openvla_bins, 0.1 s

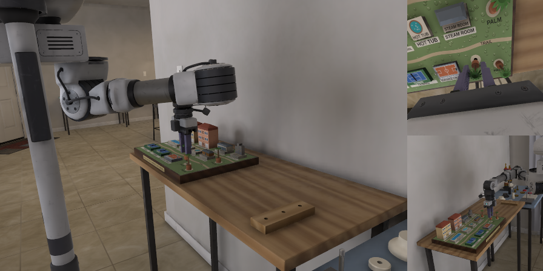R -63 53 1072, 5 97 23, 51 17 -84, 26. Base. Camera 1178, -5 -98 -21

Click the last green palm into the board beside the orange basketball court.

128 129 128 128 128 127 40 128 128 128
